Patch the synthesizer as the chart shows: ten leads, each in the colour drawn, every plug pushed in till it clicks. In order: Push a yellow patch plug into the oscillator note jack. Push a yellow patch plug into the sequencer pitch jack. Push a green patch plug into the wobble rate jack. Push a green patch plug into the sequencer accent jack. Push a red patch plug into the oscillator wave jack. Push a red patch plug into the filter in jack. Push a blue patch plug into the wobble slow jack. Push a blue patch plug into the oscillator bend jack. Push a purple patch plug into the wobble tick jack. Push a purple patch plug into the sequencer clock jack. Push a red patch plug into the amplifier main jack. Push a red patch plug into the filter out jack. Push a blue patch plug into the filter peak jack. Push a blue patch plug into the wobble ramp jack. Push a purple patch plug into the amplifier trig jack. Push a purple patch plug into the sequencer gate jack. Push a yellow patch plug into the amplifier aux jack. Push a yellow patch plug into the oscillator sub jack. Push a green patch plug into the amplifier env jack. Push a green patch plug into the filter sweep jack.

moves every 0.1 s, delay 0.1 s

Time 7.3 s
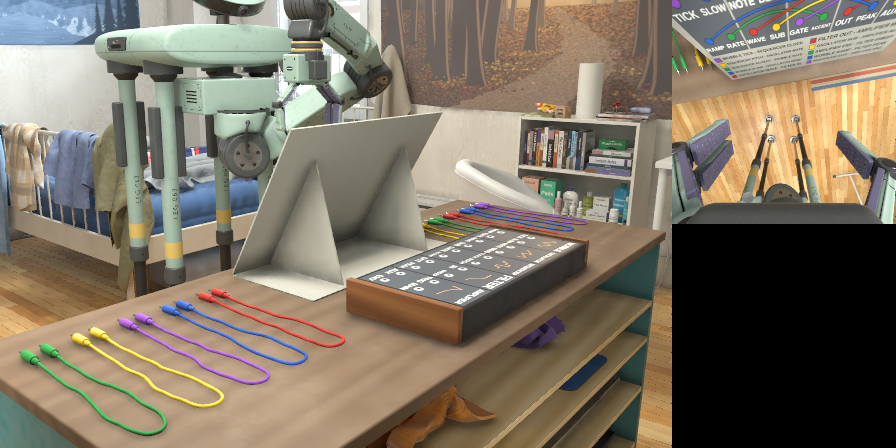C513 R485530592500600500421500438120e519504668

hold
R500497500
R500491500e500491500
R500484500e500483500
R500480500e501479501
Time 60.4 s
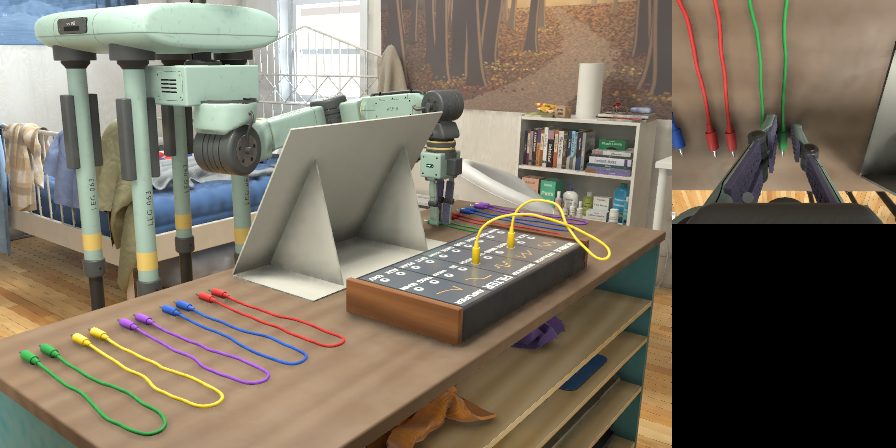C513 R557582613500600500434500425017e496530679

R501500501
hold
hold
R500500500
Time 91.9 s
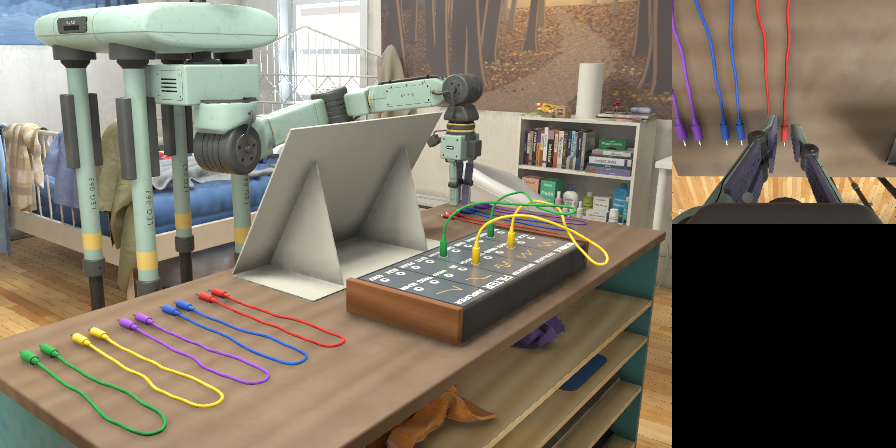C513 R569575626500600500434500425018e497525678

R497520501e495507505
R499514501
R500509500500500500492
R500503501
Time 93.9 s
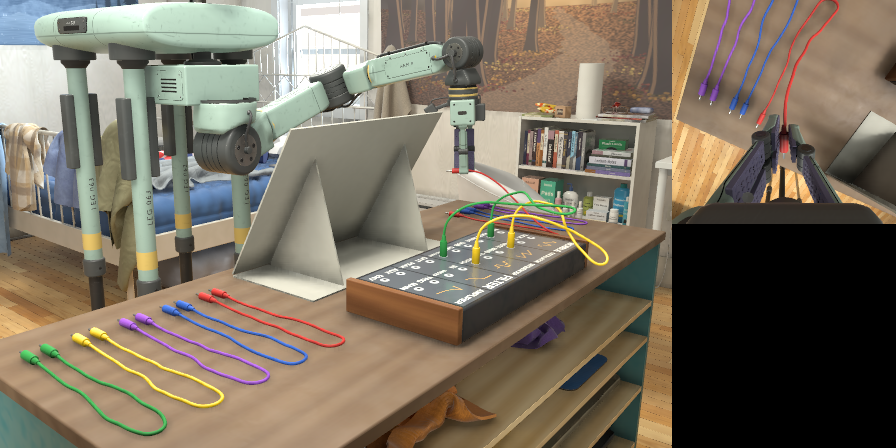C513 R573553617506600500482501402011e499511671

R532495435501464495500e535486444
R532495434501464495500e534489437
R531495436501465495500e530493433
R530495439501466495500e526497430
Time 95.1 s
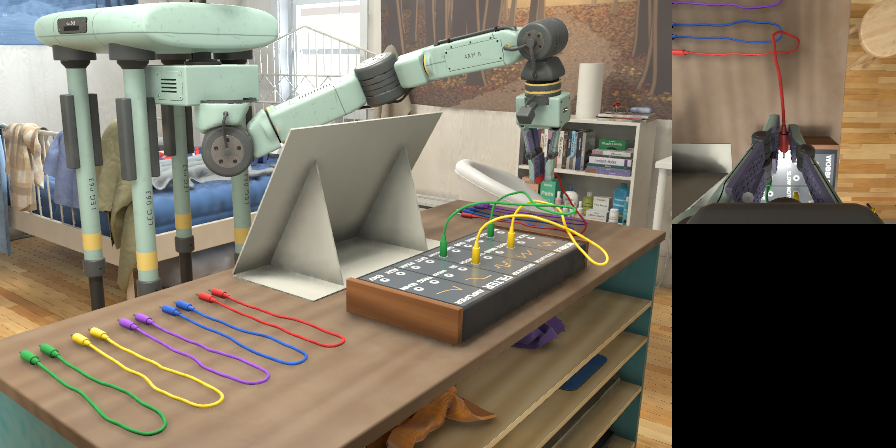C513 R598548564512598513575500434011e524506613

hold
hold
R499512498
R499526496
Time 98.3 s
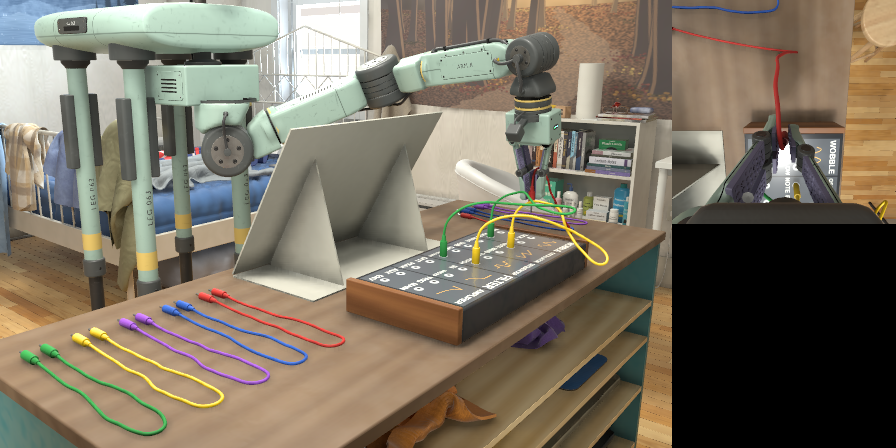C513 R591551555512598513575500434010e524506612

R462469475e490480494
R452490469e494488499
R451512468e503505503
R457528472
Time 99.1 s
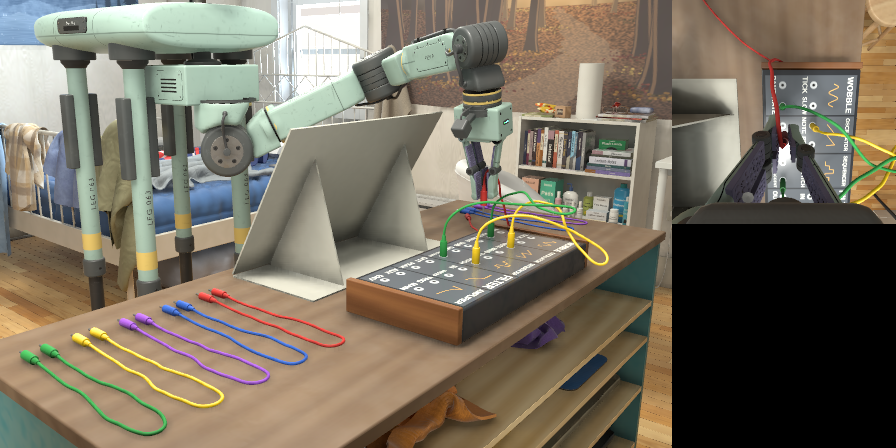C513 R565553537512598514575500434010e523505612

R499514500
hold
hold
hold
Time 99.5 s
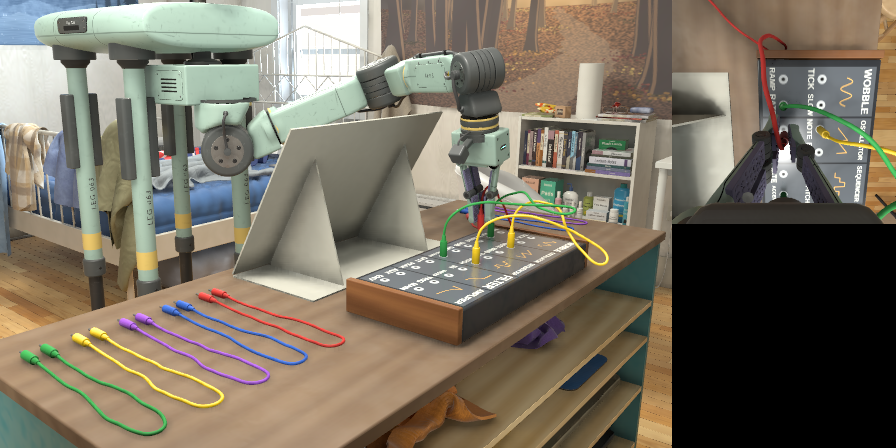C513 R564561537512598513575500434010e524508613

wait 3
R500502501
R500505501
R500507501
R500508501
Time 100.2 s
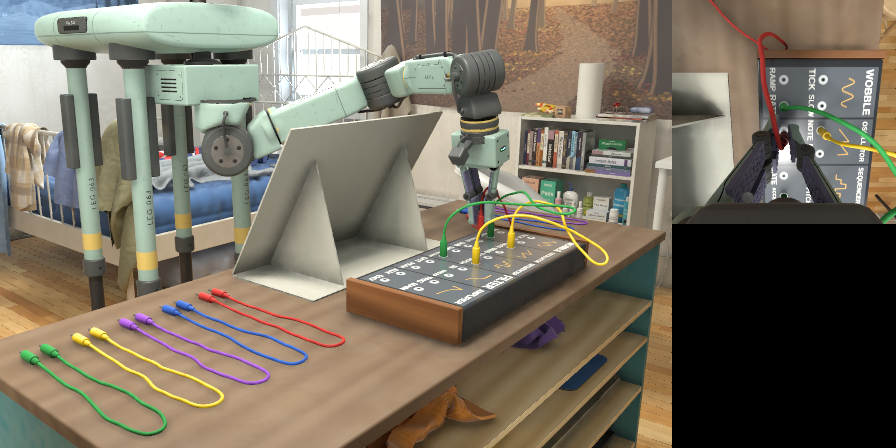C513 R564562537512598513575500434010e525508613

R500508501
R500507500
R500507500
R500508500
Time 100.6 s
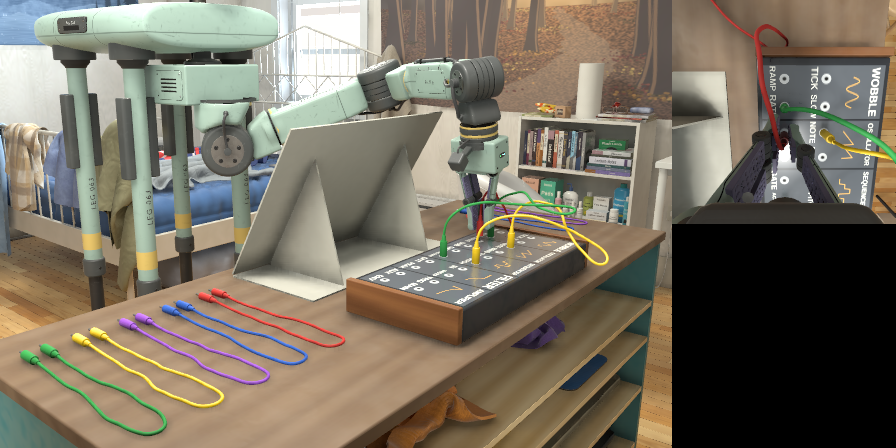C513 R564564537512598513575500434010e525509614

R500508500
R500507500
R500509500
R500510500
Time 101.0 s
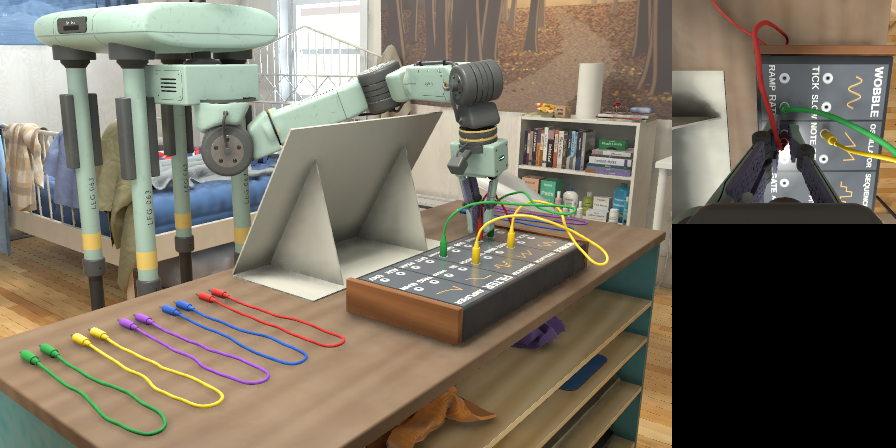C513 R564565537512598513575499434010e525510614

R500510500
R501510500
R500509500
R500509500
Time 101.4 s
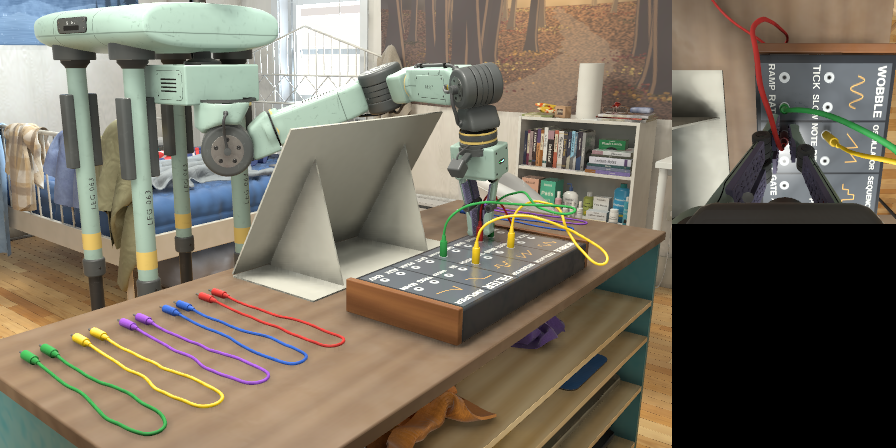C513 R564567537512598513575500434010e526511614

R500510500
R500511500
R500512500
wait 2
R501504500
R501506500500500501520
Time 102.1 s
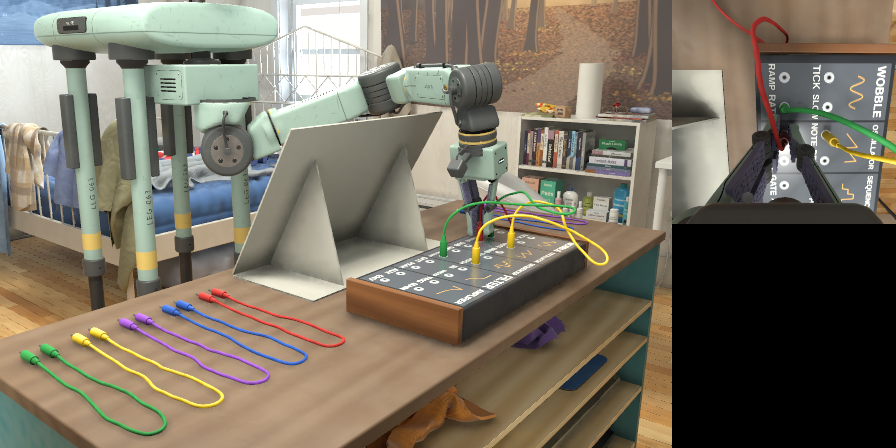C513 R564567537512598513575499434010e526511614

R500506500
hold
hold
hold
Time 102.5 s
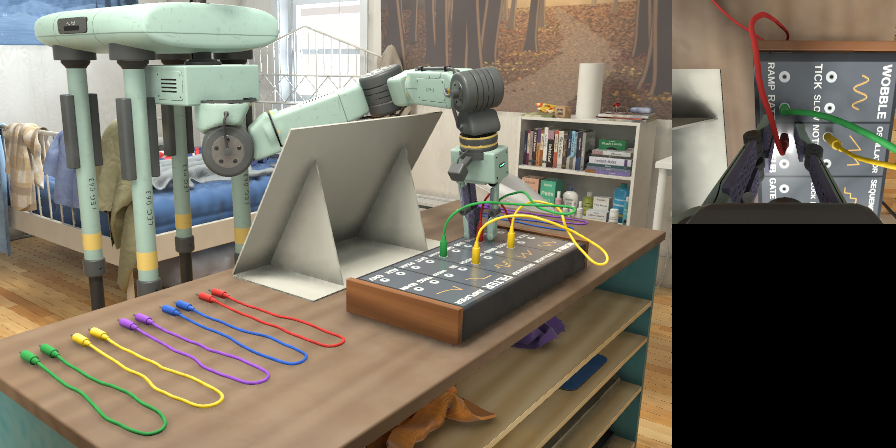C513 R564568537512599513575500434029e526512614

hold
R499499499
R495493494
R491483489
R492466490
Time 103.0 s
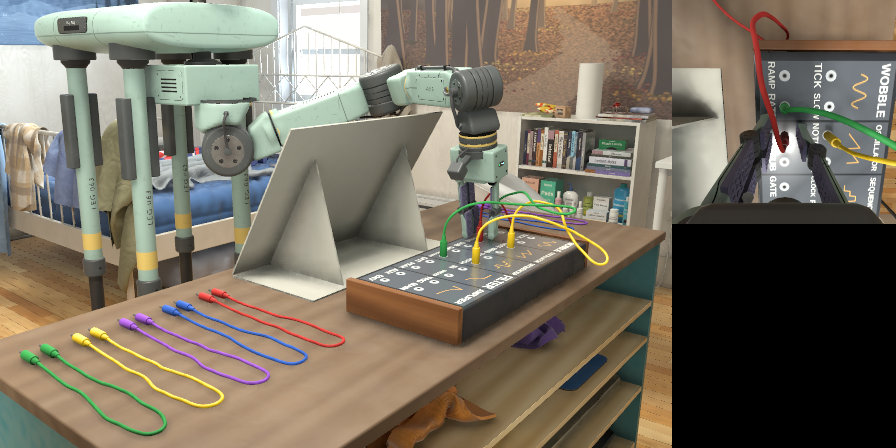C513 R564567537512599513575500434030e526511614

R496451495e491477490
R501443501e489474491
R503444503e489476491
R504455504e491482492
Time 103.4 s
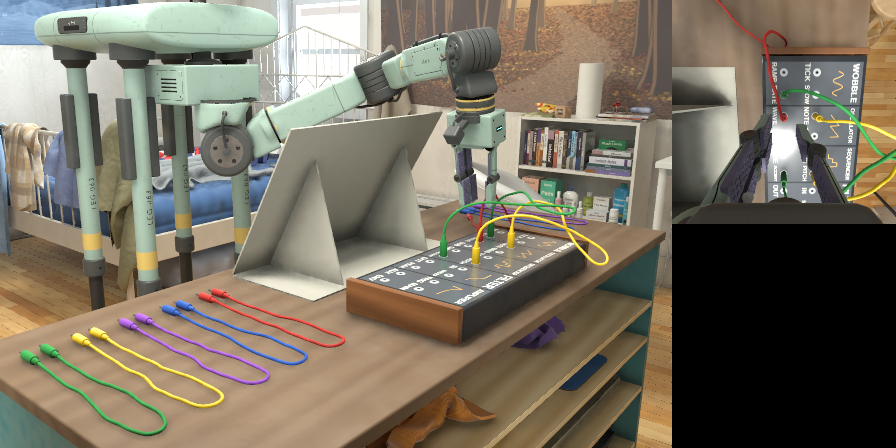C513 R562550534512599513575500434030e523504610

R503468503
R501484501
hold
hold
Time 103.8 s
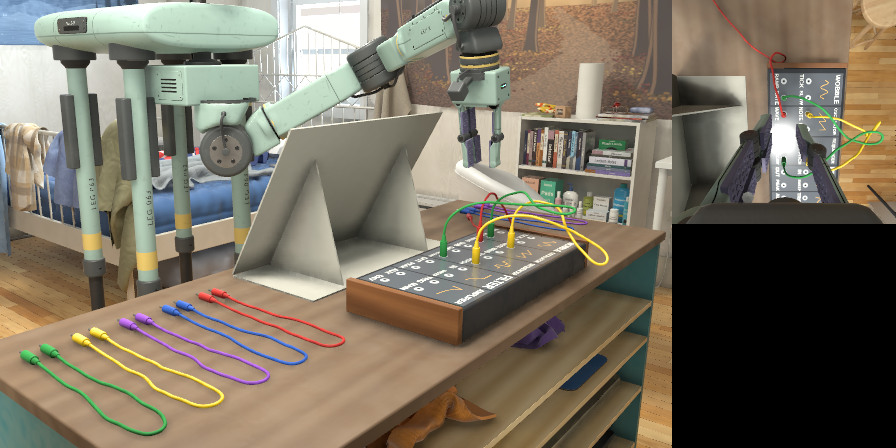C513 R563535535511599512575500434030e520498607

hold
hold
R500495500496503501500
R501489501491508503487
R504482505487515505500
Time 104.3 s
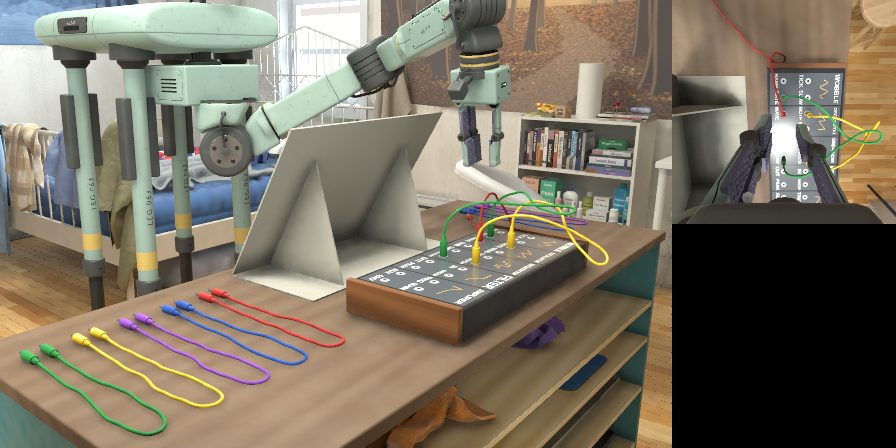C513 R563535535511599511574499433030e520498608

R507480510486522505500
R514485523490529503500e502508528
R522492537495534500500e502509528
R528498546500536497500e501510526
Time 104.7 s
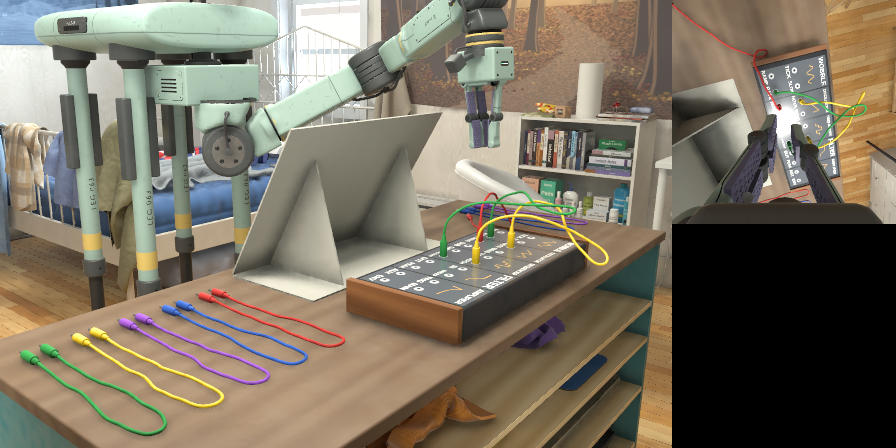C513 R565528540506600492552490415017e521501618

R529502548502537496500e500510523
R527504548503536495500e499508523
R525505550504537495500e499509523
R521508550504538496500e498511524
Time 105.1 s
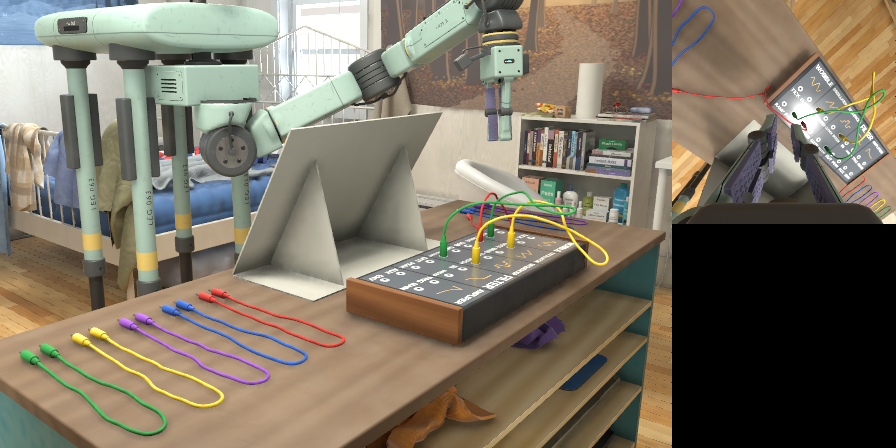C513 R577528559505599490504489401017e521505628

R516511549504537497500e497512525
R512516549503537498500e495514529
R507518548503537498500e494515530
R501522547504537499500e489511533
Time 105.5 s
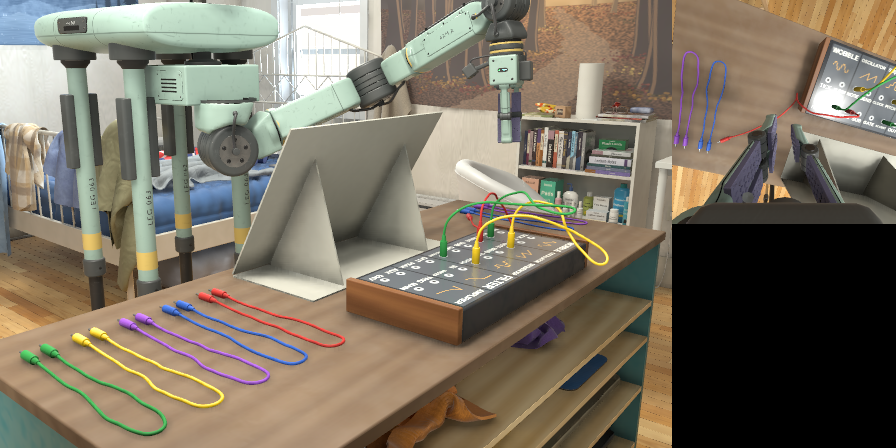C513 R584532579505599491453495412017e520510639

R496525547504537499500e485508536
R492529547504536500500e484510536
R489532548504537501500e479507537
R487534548504537501500e480509535
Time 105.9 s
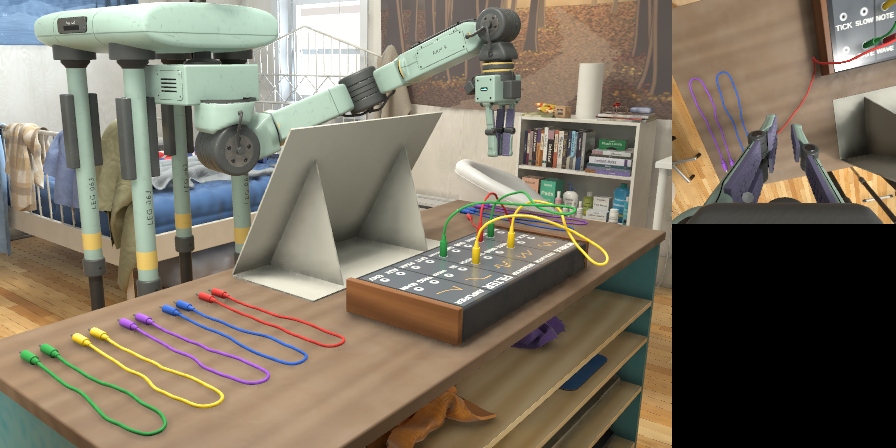C513 R583542598503600494415499447017e515514653

R487533545504536501500e478506532
R490538538503530501500e481508527
R493542528503522501500e485511521
R496536514502512501500
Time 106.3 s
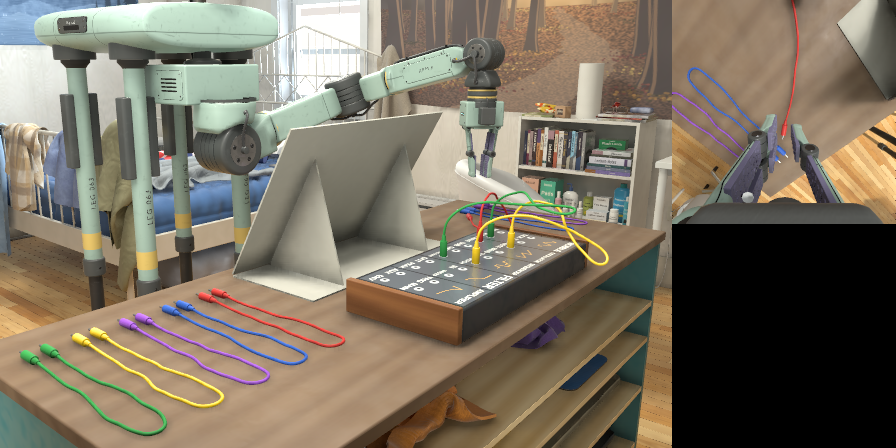C513 R578557617500600499400500493017e506517667

R498528506
R500513501
R500505500
hold
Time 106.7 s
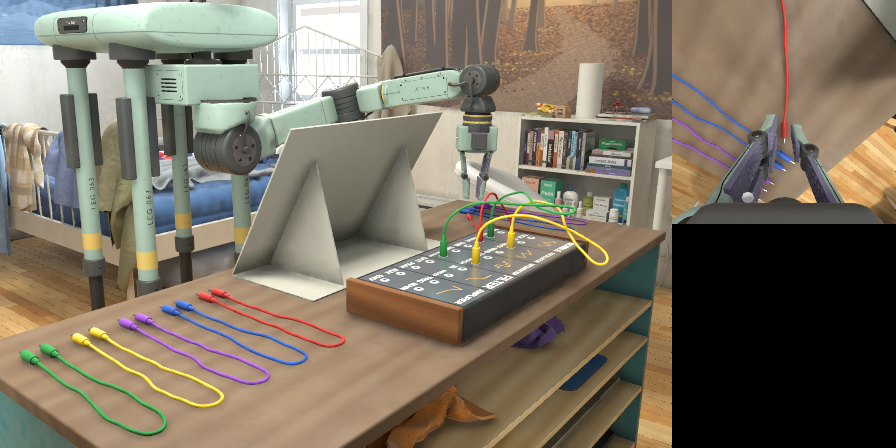C513 R577569621499600500400499504017e504523670

hold
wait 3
R500507503
R500514507499500499500
R499521509
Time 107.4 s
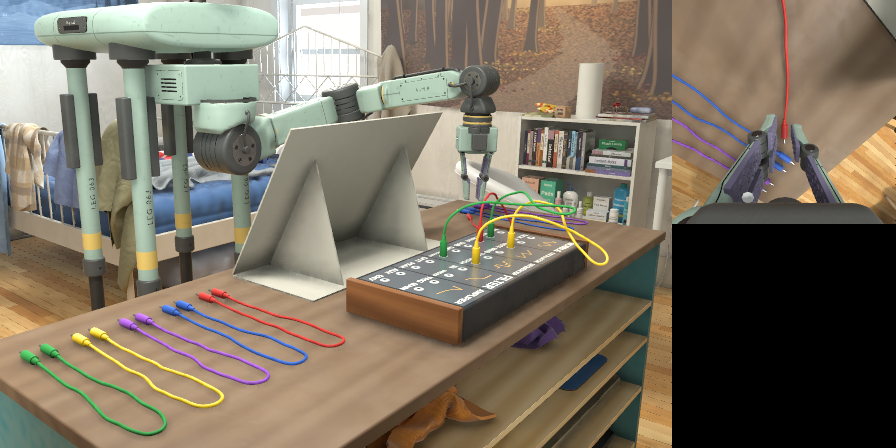C513 R577569621499600500400499504017e504523671

R499522508e494509508
R499522505
R500519503
R500514501
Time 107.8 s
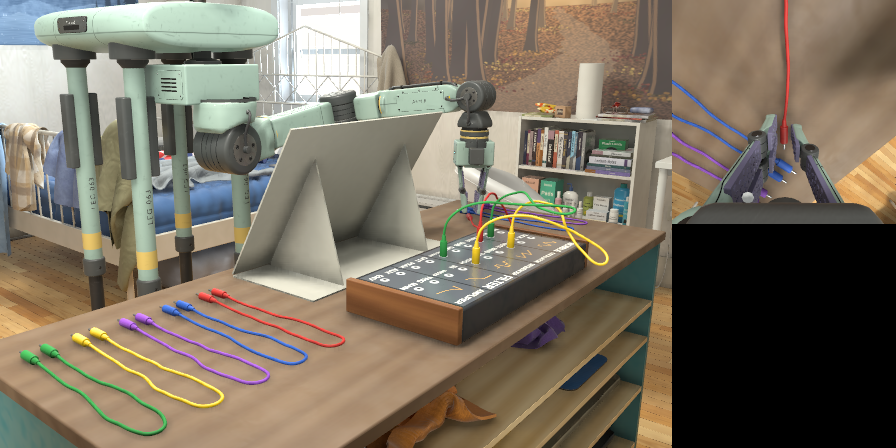C513 R577578624500600500400500504017e502527674

R500508500500501499492
R500503500
R500501501500500500500
hold
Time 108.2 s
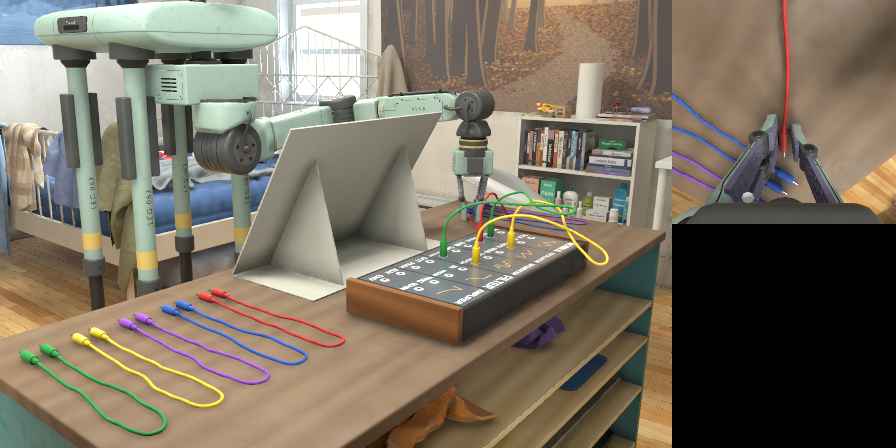C513 R577582624501600500400501505013e502530674

hold
hold
R500498500
R500489500
R500478500500497500500
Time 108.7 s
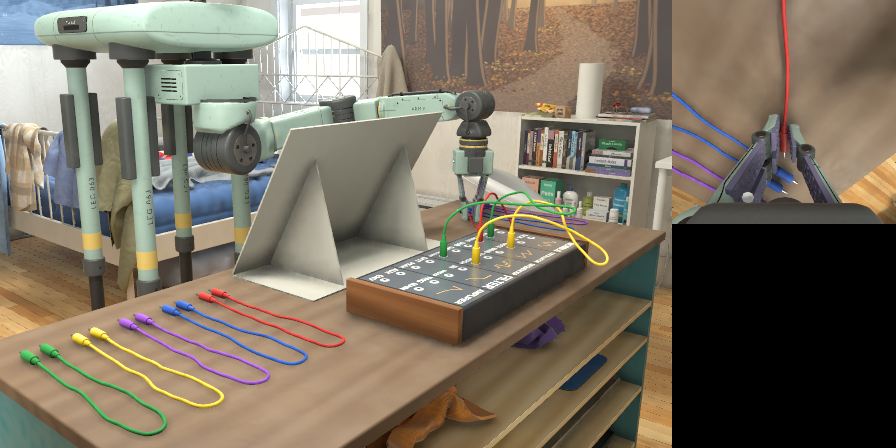C513 R577582624500600500400500504011e502530674

R500465499499488500500e499480496
R500458499499477500500e498475495
R501454498498468499500e497474495
R502457495498464499500e497476494
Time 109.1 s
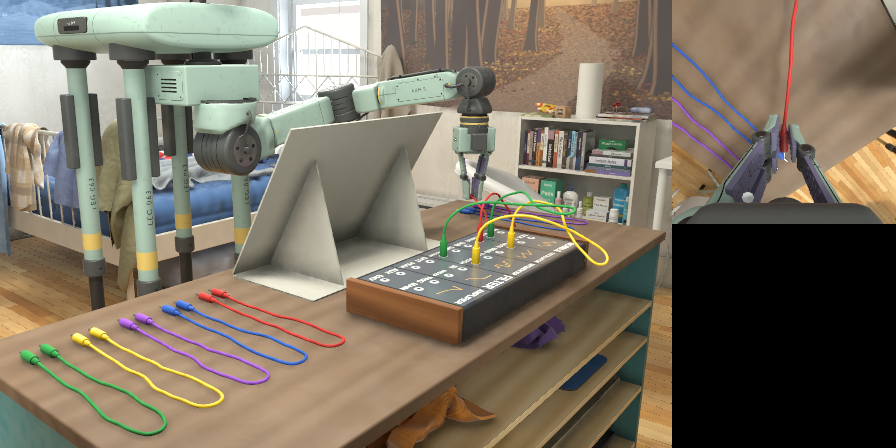C513 R577567624501600499402501482011e502523673

R504465489498462499500e501478490
R507472481498462498500e506480486
R510482470498462498500e510483482
R513489464499462497500e514484477
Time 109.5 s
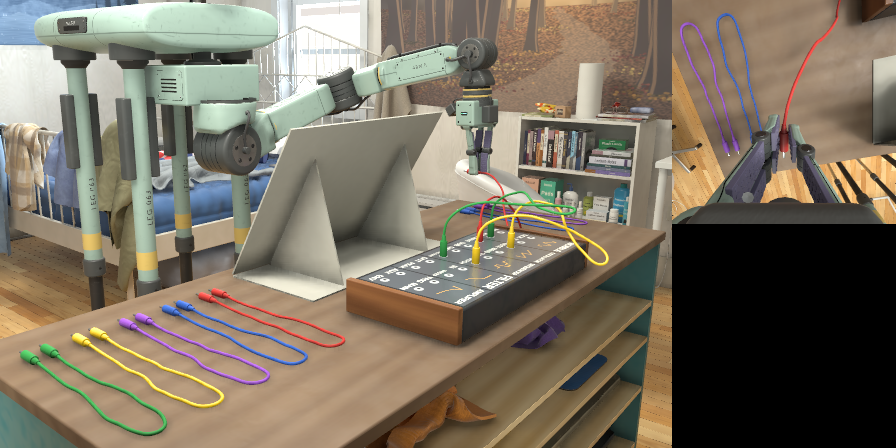C513 R579553618505600497424501435011e502514669

R514494458500461497500e517486472
R515496458500461497500e518487469
R515497457499462497500e518487466
R516496456499461496500e520495465
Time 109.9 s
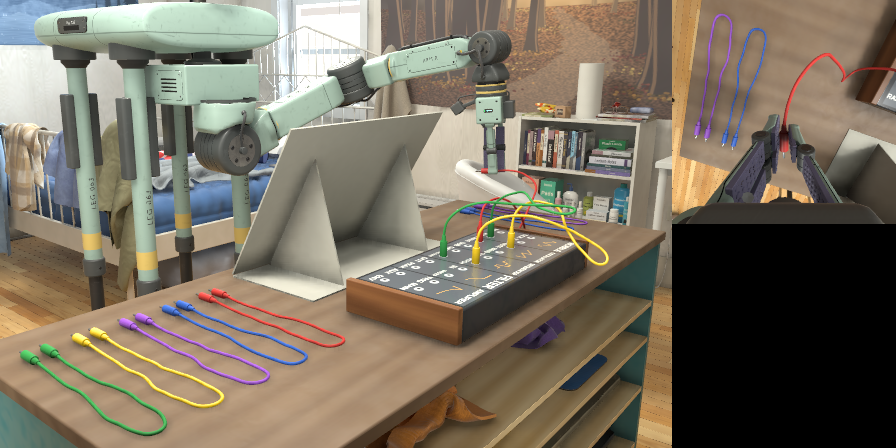C513 R585551602509600500469503405011e509508658

R515496457500462496500e522502463
R515496457500461496500e521501459
R515496457500461496500e518496454
R514496458499462496500e516495452
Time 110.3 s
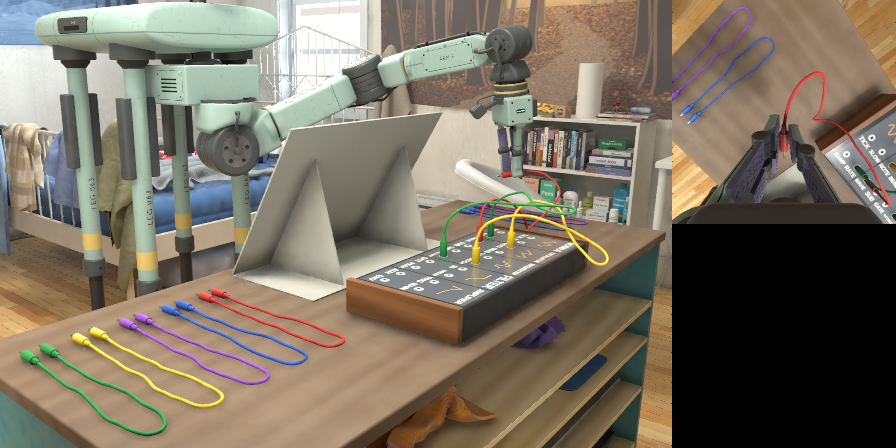C513 R591549584512599506523503403011e517507642

R513496460499465497500e513497452
R513497463500467497500e509499452
R510497470500474497500
R507498478500481497500
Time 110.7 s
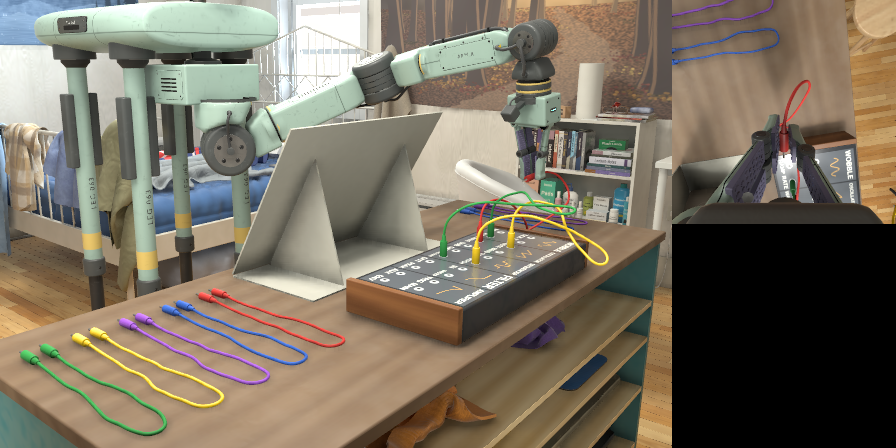C513 R596548568511599512566501425011e523505622

R504499490500490498500
hold
hold
hold
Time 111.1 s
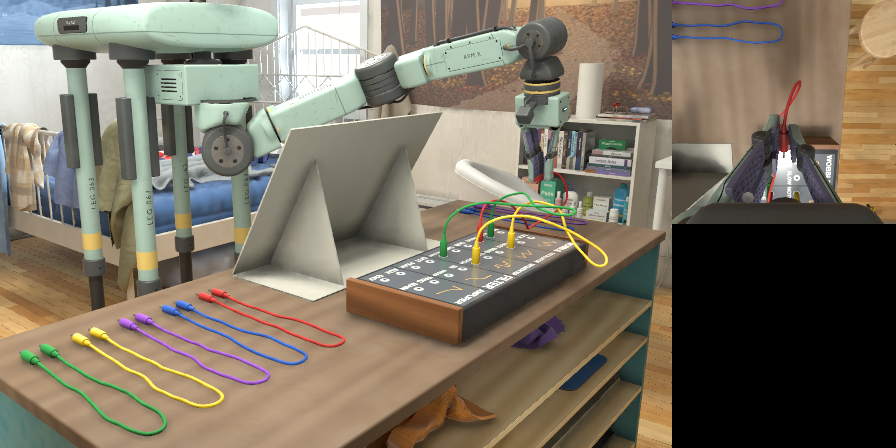C513 R598547564512598513575500434011e524506614

hold
hold
R500512497
R501526495
R501542492
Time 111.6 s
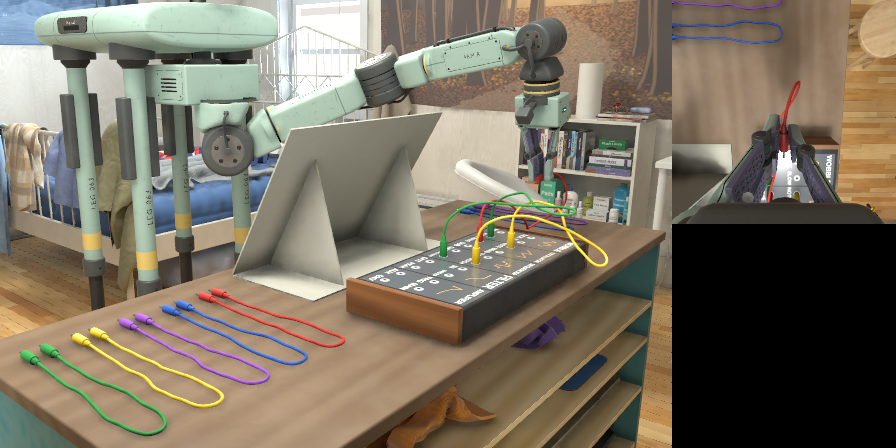C513 R598549564512598513575500434011e524507614

R501550490e507521504
R499546492e506517503
R498534494e503512504
R497518496
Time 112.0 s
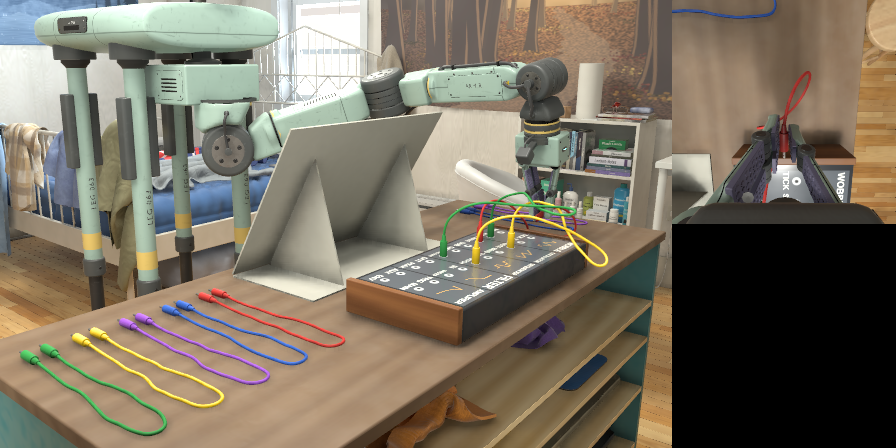C513 R598567560512598513575500434011e527514615

R496505495
R496497496
R497493497
R497492496
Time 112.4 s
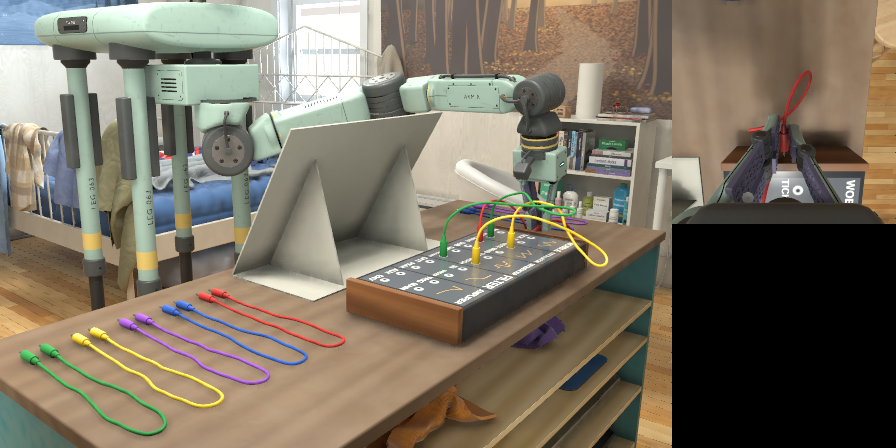C513 R597571559512598514575500434011e527516616

R496491495
R495491494
R495491493
R494492493
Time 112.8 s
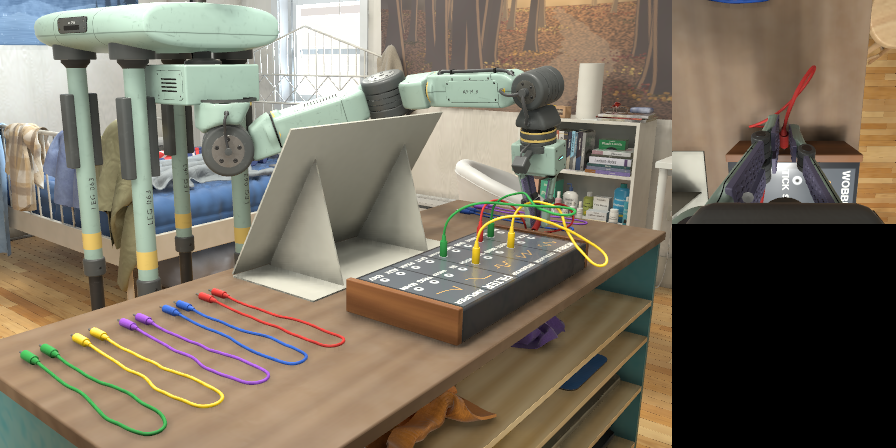C513 R596568558512598514575500434011e527514615

R494493492
R493496493
R494497493499500500494
R496499495499500500494
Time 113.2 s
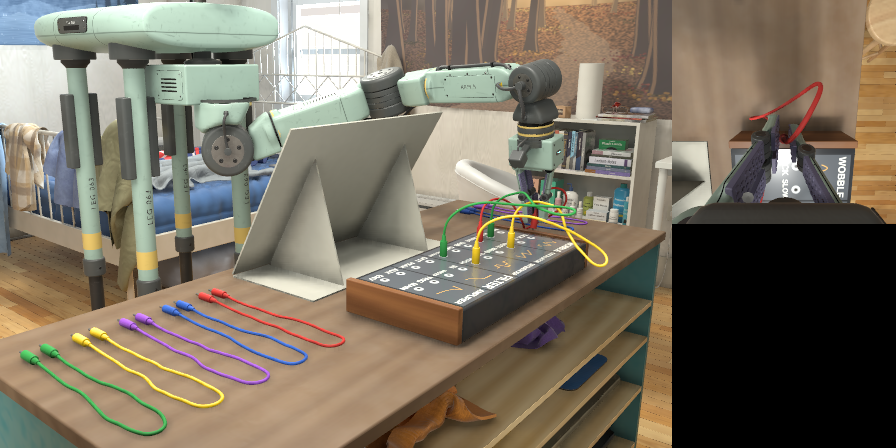C513 R593565555512598513575500434011e526513614

R498499497500500500494
R499499498500500501500
R499497499
R499489499
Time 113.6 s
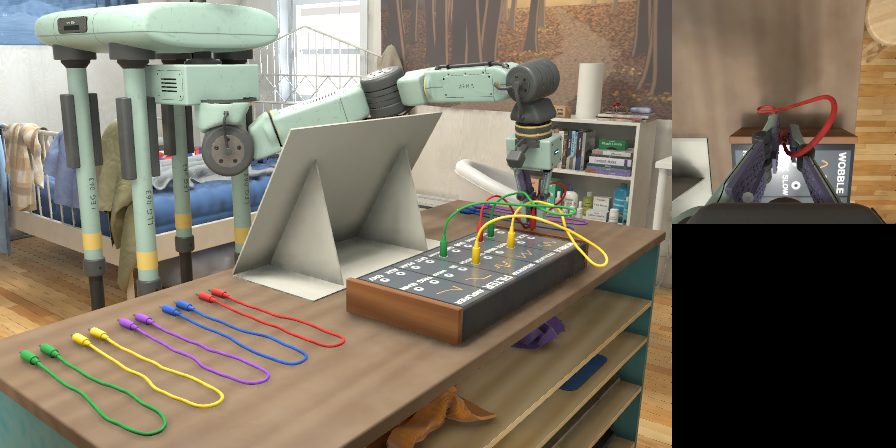C513 R592565554512598514575500434010e526513614

R500477500498500500500e496488498
R500460499496500501500e493482496
R500446500493500501500
R496439495491500501500
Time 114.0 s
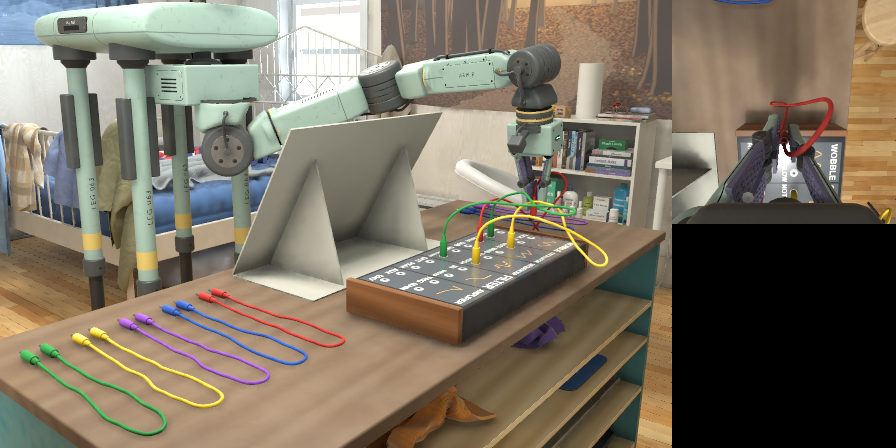C513 R592556554512599511575499434010e525509613

R491439489491501502500
R480453473494501502500e491482482
R469469459496500502500e492484480
R462486449498500501500e494489480
